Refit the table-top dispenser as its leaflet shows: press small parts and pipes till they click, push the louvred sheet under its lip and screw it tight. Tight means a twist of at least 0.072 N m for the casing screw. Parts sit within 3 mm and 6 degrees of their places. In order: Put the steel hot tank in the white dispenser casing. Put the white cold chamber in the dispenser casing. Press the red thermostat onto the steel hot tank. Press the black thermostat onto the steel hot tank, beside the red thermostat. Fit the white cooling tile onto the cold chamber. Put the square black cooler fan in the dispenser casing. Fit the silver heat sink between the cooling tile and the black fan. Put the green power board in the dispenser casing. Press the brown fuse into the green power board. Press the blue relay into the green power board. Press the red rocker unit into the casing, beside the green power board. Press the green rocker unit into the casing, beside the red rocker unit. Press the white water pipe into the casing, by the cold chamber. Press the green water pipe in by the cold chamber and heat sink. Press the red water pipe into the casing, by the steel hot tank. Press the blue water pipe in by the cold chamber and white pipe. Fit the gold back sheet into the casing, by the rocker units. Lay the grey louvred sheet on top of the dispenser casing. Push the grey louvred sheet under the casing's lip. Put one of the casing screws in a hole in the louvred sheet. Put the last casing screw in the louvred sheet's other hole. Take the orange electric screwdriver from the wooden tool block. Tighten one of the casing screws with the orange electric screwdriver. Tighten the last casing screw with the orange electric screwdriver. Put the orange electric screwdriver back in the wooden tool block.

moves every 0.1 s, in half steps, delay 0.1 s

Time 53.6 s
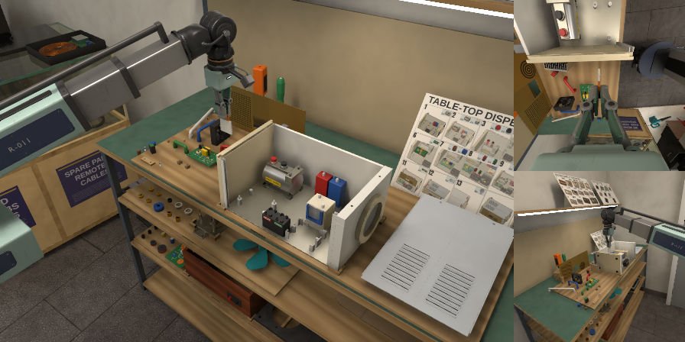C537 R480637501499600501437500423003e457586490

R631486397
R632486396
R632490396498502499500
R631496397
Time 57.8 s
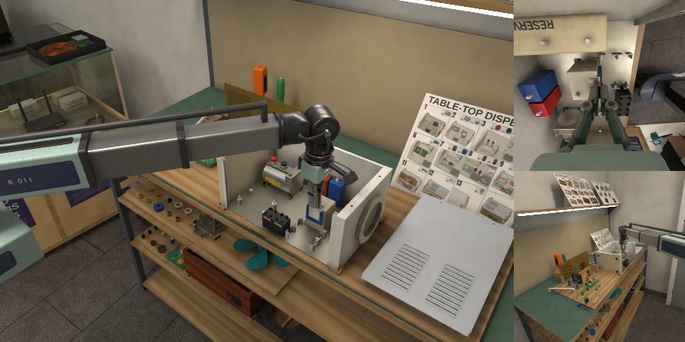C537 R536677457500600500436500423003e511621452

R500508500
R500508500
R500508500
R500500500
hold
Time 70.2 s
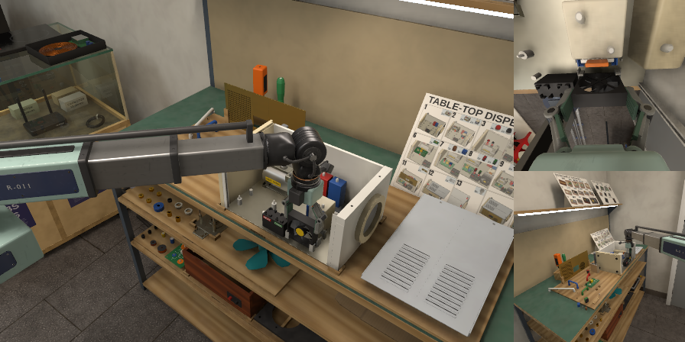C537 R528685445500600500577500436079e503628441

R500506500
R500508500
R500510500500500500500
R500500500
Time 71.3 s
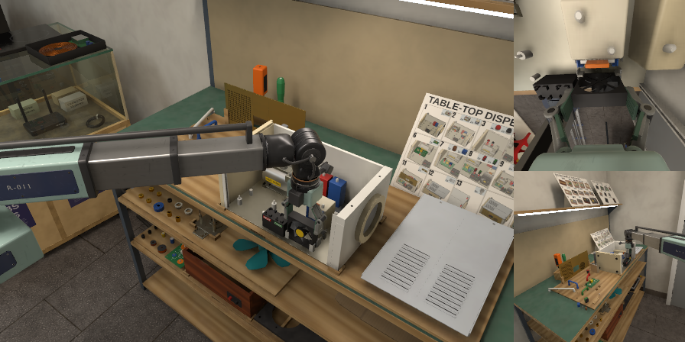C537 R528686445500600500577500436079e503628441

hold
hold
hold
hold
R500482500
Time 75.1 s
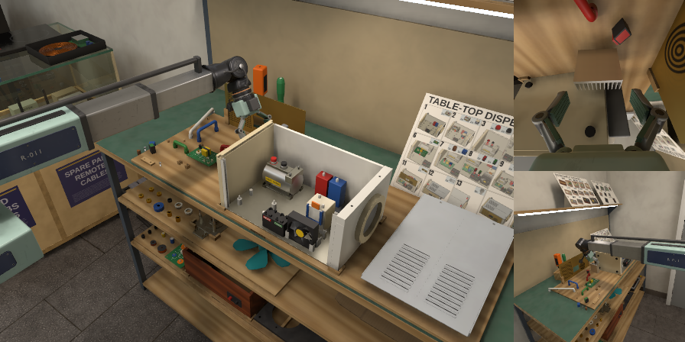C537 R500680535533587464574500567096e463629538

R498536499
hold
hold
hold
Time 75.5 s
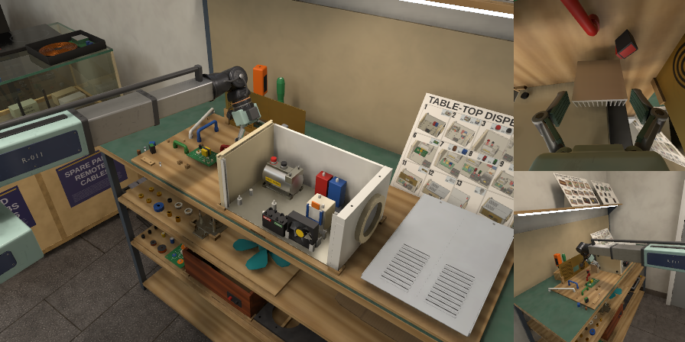C537 R500687535533587464574500567096e463635538

hold
R500500500499500502472
hold
hold
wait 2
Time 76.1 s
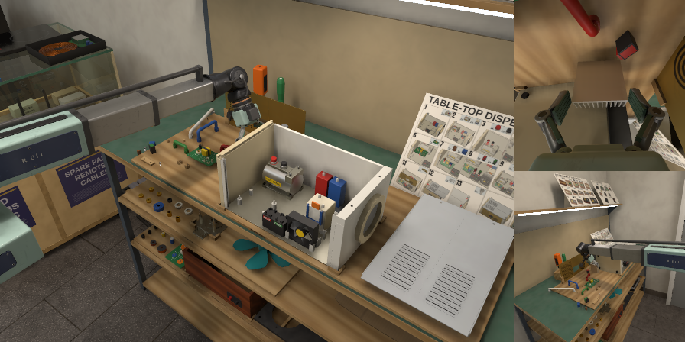C537 R500687535532587464574501567080e463635539

hold
R500490500
R500472500
R500442500
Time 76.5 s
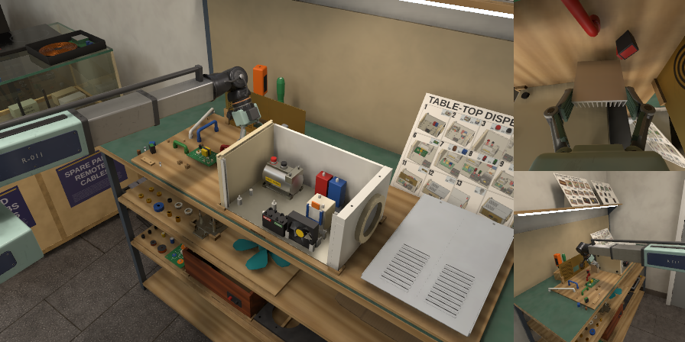C537 R500686535532587464574501567079e463634538

R500414500
R500386500
R500364500
R501344498500506500500
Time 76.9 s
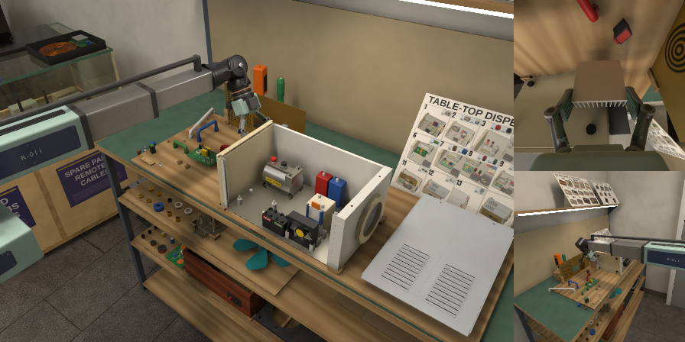C537 R500673535532588464574500567079e463620538

R501334498500514500500
R507338481500526500500
R520354451500540500500
R534392413498552499500
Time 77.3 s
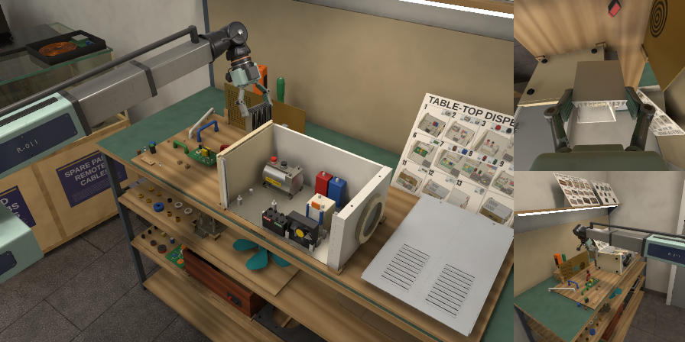C537 R500650535530588462578500563079e465603539

R549442378498562499500
R557486357498568499500
R562512346500574500500
R563522344500576500500
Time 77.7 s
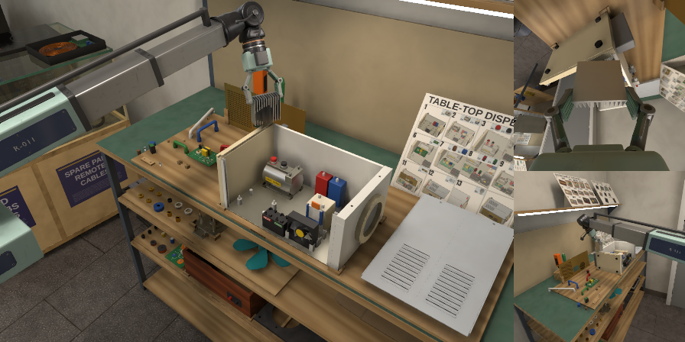C537 R508637515514588454595500530079e482592524

R563524344500578500500
R566528343498578499500
R557528361499566497500
R539520406500544496500
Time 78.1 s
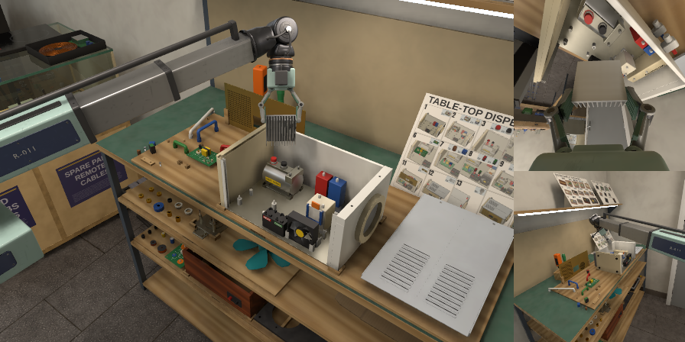C537 R518641490494588452599500487079e502596502

R518510455
hold
R501500498500500500500
hold
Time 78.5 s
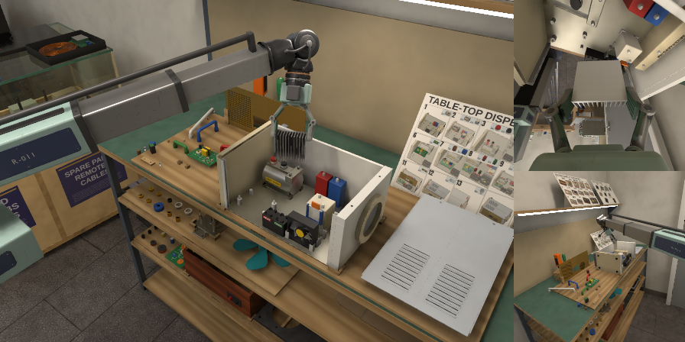C537 R522643481489588454596498473079e506597496

hold
R505500484501504498500
R509502466501508494500
R516504444502518492500
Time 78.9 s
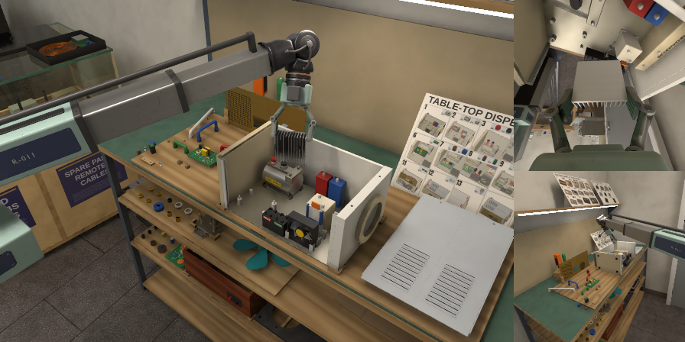C537 R522644481488588454596499473079e506597496

R520506433504526493500
R523510425504534493500
R526514422504538493500
R526522420504540493500
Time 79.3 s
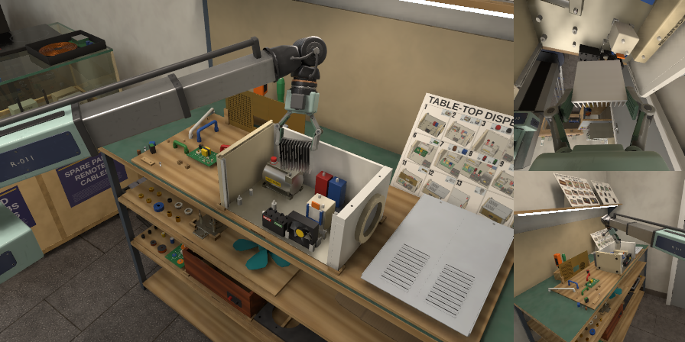C537 R525645469486590458591495459079e511598482

R527530421503540495500
R530550424502532501500
R532568433499522506500
R525580455496512510500
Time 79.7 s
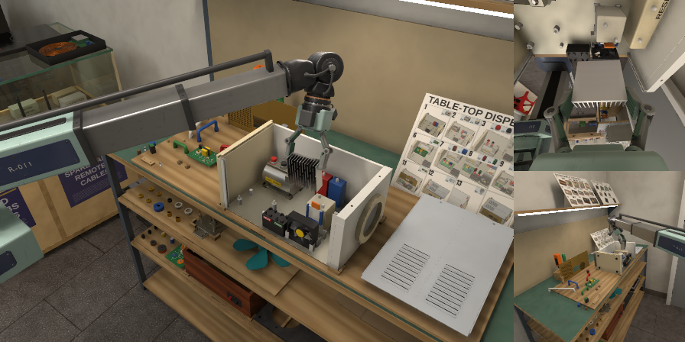C537 R529649458480591463581494442079e517601472

R517582475495508511500
R509582494498504511500
R505580499498504511500
R504578500
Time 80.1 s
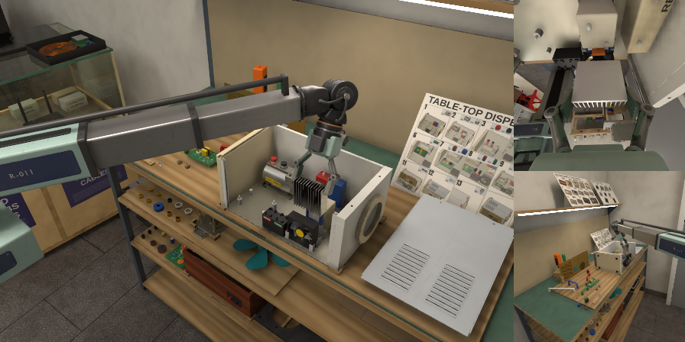C537 R533663452473589463578498437079e524613467

R502570501
R502558501499500502500
R500542500
R500524500
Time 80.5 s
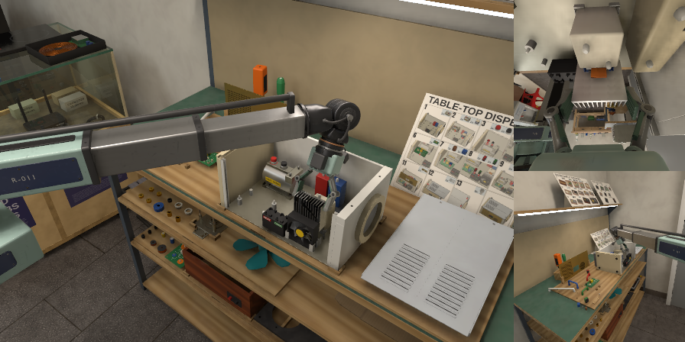C537 R533676452469587463577500437079e527626467

hold
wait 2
R502500501
R502504504
R502506504
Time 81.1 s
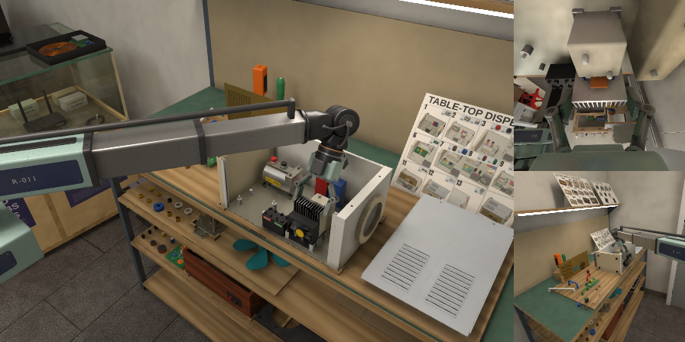C537 R533678452469587462577500437079e527628467

R501510503
R502512501
R500512500
R500512500
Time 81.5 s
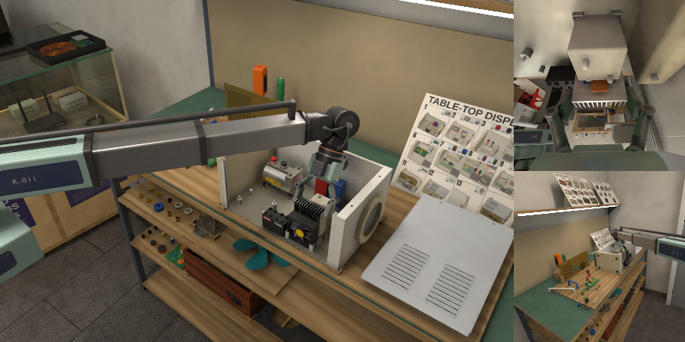C537 R534680453469587462577500437079e527630467

R500512500
R500514500
R500514500
R500514500
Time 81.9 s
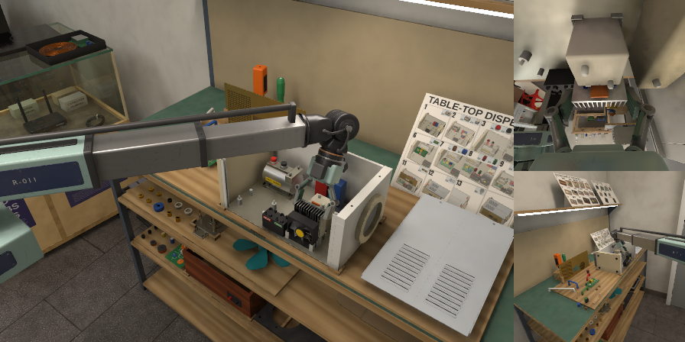C537 R534682453469587462577500437079e527632467

R500512500
R500512500
R500512500
R500510500
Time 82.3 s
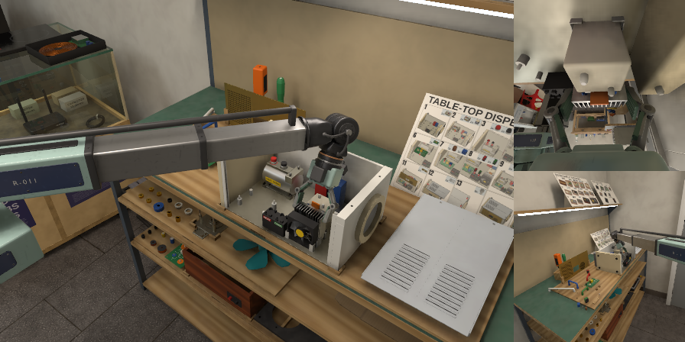C537 R534684453469587462577500437079e527633467

R500508500
R500506500
R498506499
R498508499
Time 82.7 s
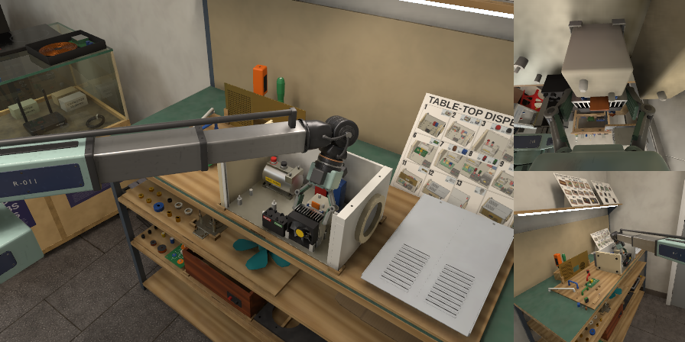C537 R534686453469587463577500436079e527635467

R498510499
R500500500
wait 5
R498498499
R498500499500502500510
R498500499500502500507
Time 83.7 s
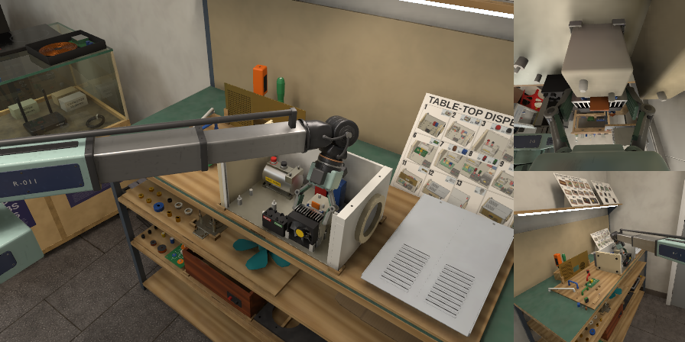C537 R534686453469587463577500436079e527635467

hold
hold
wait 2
R500480500
R500458500
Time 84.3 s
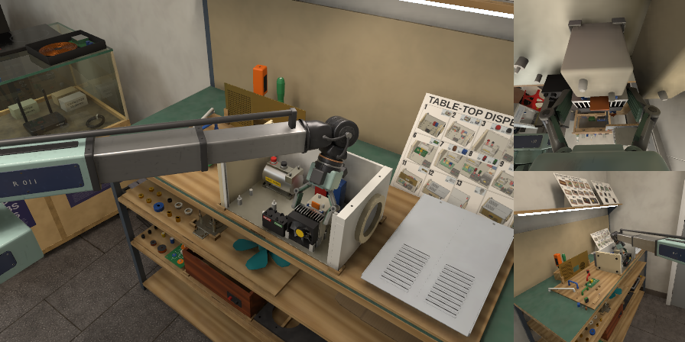C537 R533686453469587463577500436086e527634467

R499428502501498498500
R496406507504498498500
R488384516506498494500
R475368529508500491500
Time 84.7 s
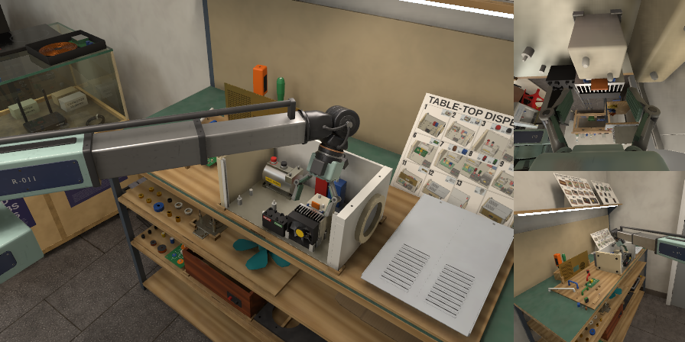C537 R533674453470588463577500436086e526622467

R455368550510498487500
R439378573512498484500
R420404596512498484500
R406430611513500487500
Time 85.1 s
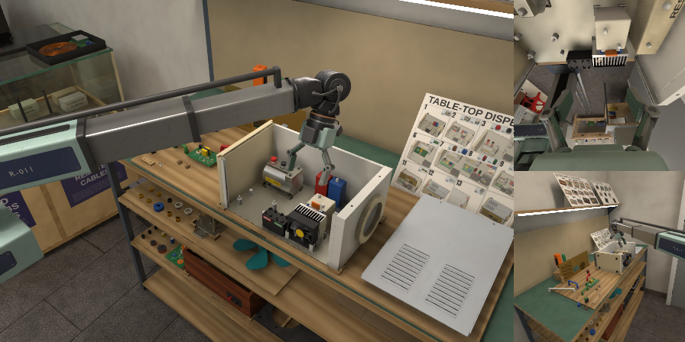C537 R526653461477592468578498437086e514602473

R397460622512500491500
R392482626512502496464
R390496630511502497500
R390504630513502498500
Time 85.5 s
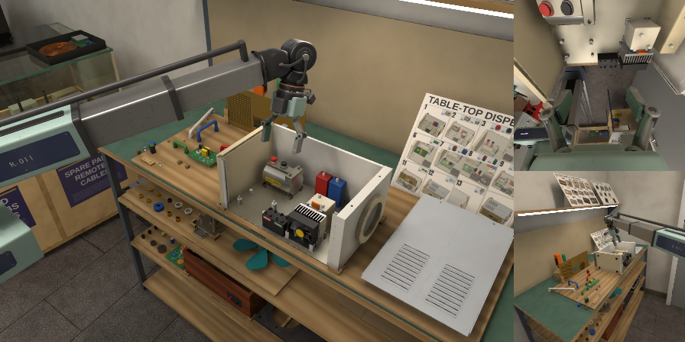C537 R512647478482595474578497437086e500596484

R390506630513502494500
R390508630514500492500
R390508630515500491500
R390508630515500491500
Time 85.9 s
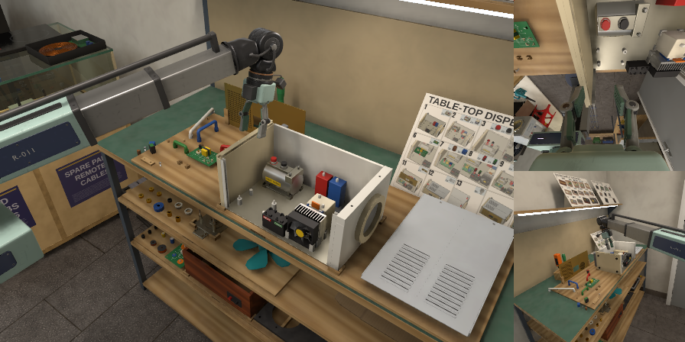C537 R494647499485597480577499436050e482596498

R390512630516500489500
R391518628516500489500
R393534625513500489500
R398552621513500489500
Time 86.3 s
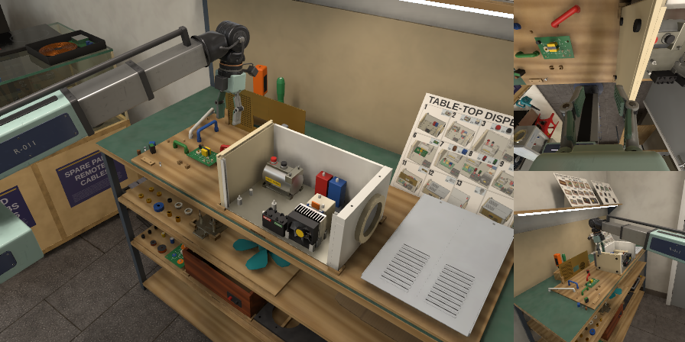C537 R476649520491599488577500436050e462597512

R409578611512500491500
R421602595512500491500
R440618571511500493500
R457624551510500495500
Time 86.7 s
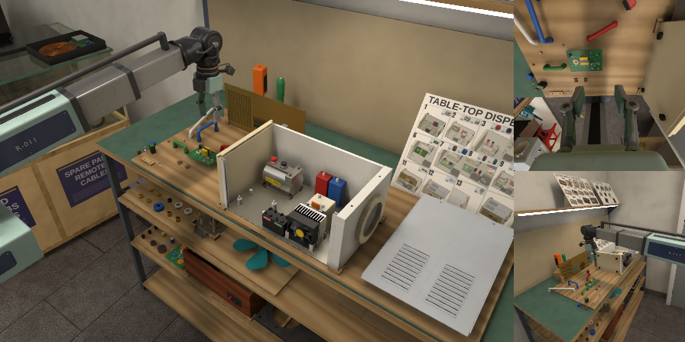C537 R461660539496600495577499437050e446606524

R474612531508500495500
R486596519507500497500
R493572507
R498552503
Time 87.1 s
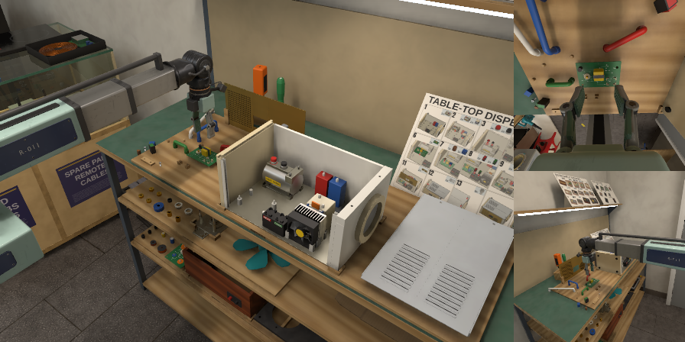C537 R455679546499600499577500436050e439622528

R500530500501500498500
R500514500
hold
hold
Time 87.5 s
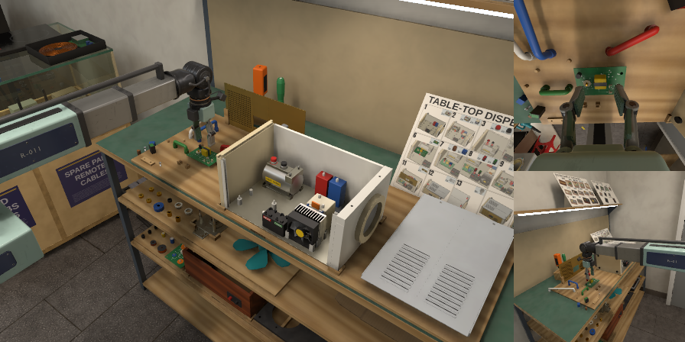C537 R455685546500600500577500436050e438628528

hold
R500520500
R501538498
R501548498
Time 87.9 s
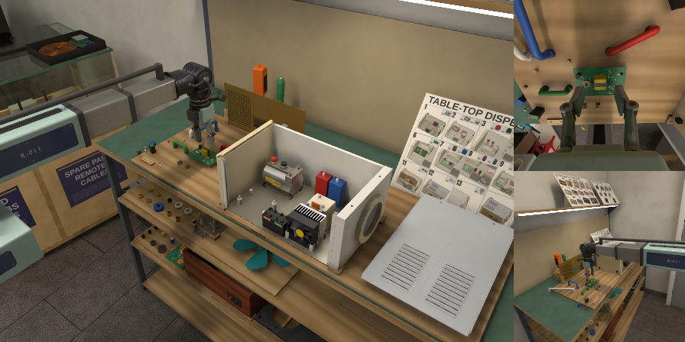C537 R455688546500600500577500436050e438630528

R501544498
R500528500
hold
hold
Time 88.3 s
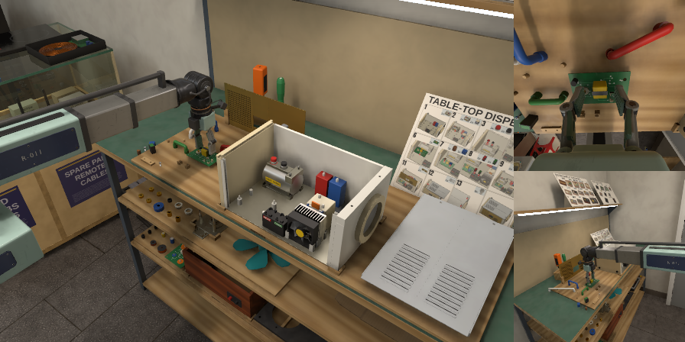C537 R455693546500600500577500436050e438634527

hold
hold
R500500500500500500462
hold
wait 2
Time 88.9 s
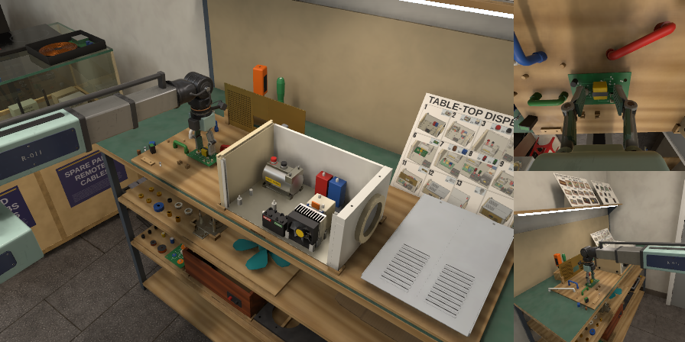C537 R455694546500600500577500436028e438635527

hold
hold
R501490498
R501470498
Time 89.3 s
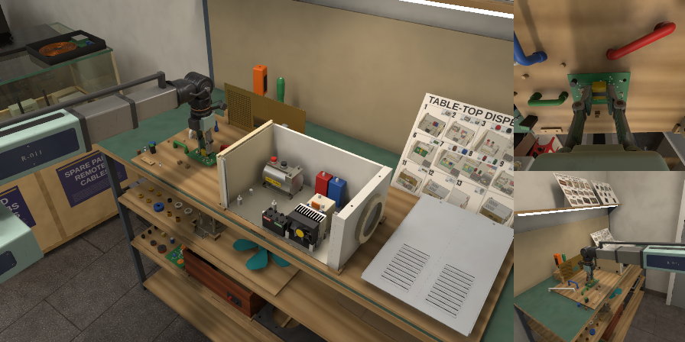C537 R455694546500600500577500436023e438635527

R503444495
R508418491
R516394477
R528376461
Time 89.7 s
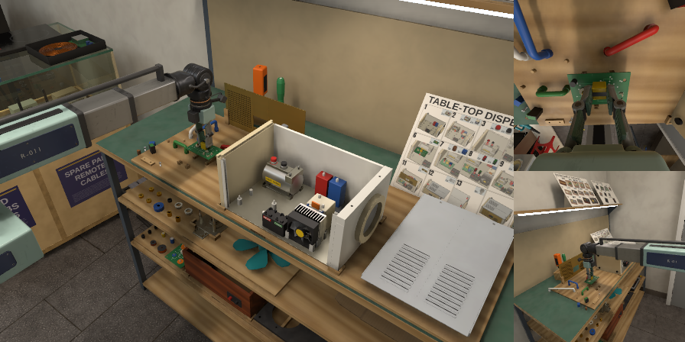C537 R456682545500600500577500436023e439625526

R541368441
R553368425
R564374410
R571382400
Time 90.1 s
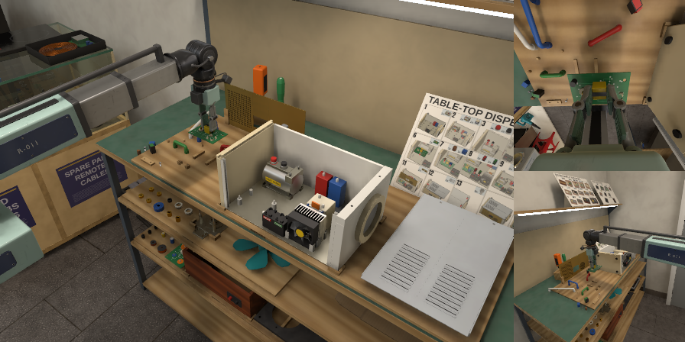C537 R464661534500600500577500436023e445607517

R575390393
R580396389
R582400386
R583404384
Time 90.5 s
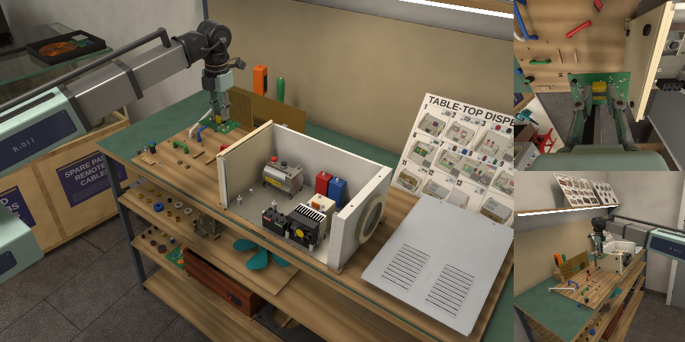C537 R475645519500600501577500437023e453595506

R585412381
R588426376
R587466377
R583520384
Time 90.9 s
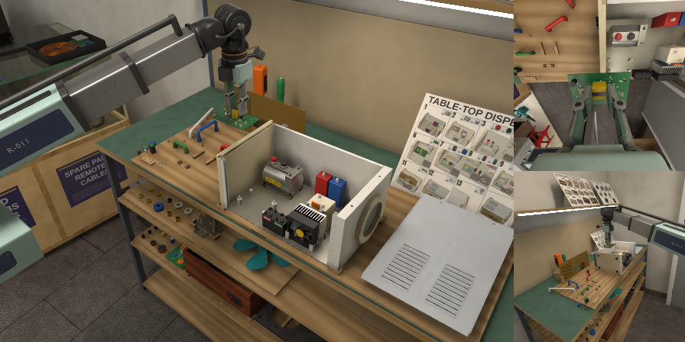C537 R490631497500600501577500437023e469581485

R566580407
R546626437
R525652464
R509664485
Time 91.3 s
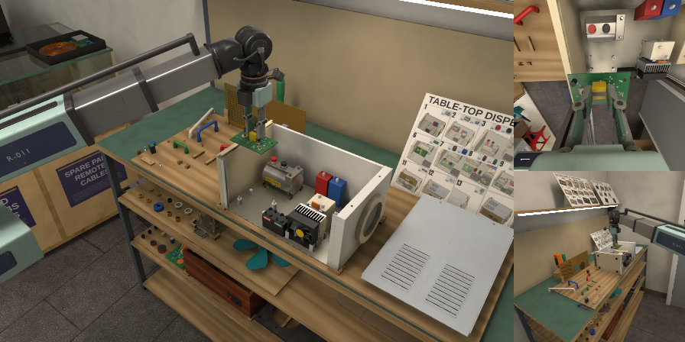C537 R499647484500600500577500437023e477595474

R503664495
R501654498
R500636500
R500614500
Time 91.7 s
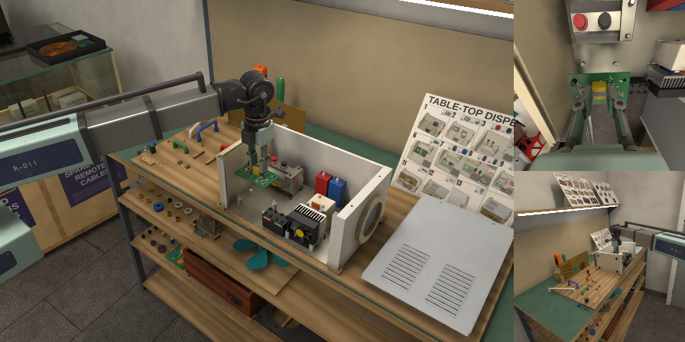C537 R500673483500600500577500437023e477617474

R498588499
R498564499
R500540500
R500522500
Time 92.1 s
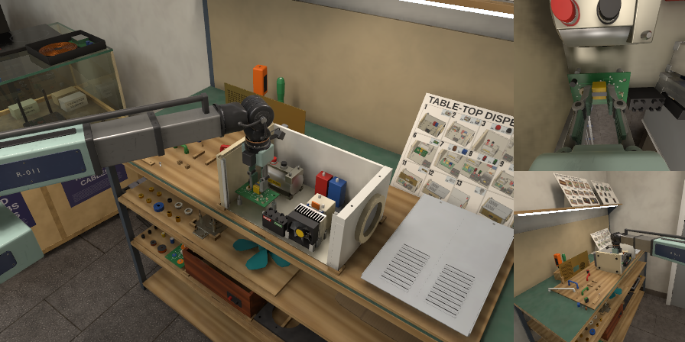C537 R500685483500600500577500436023e476628474

hold
hold
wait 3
R500504500
R500506500
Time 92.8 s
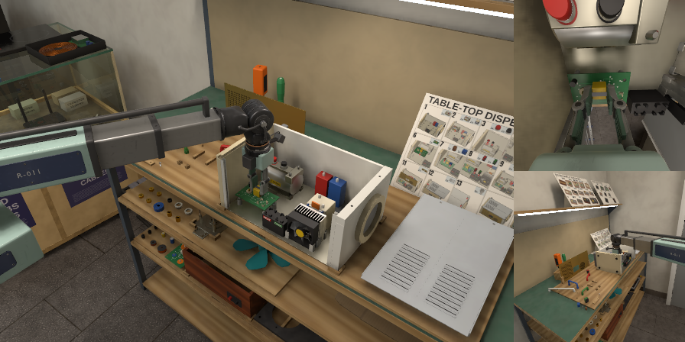C537 R500686483500600500577500436023e477629474

R500510500
R500510500
R500510500
R500510500
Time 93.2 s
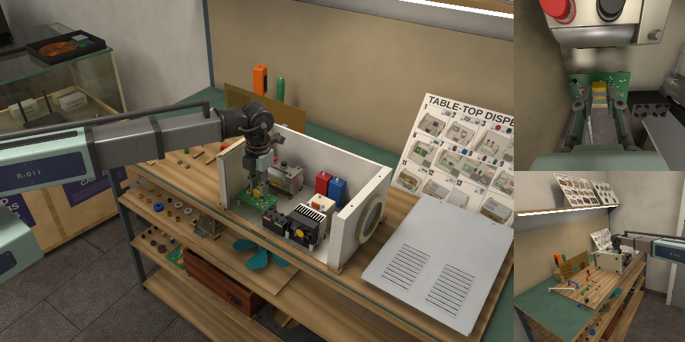C537 R500688483500600500577500436023e477630474

R500510500
R500508500
R500508500
R500506500
